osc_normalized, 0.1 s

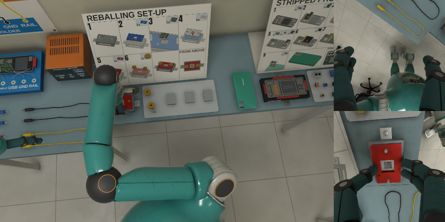R 516 -133 50, 1 0 -100, -86 51 -1, 44, tips 0 -31 145, 12 30 147, -12 30 146. L 469 194 274, 0 0 -100, 0 -100 0, 126, tips 0 75 145, 12 -74 147, -12 -74 147. Base. Camera 162 -96 987, 23 -16 -96, -58 -81 0

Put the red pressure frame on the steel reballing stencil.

[-0.007, -0.041, 0.047, -0.001, 0.001, 0.070, 0.30, 0.000, 0.000, 0.000, 0.000, 0.000, 0.000, 0.000, 0.000, 0.000, 0.000, 0.000, 0.000, 0.000, 0.000, 0.000, -1.00, 0.000, 0.000, 0.000, 0.000, 0.000, 0.000, 0.000, 0.000, 0.000, 0.000, 0.000, 0.000]
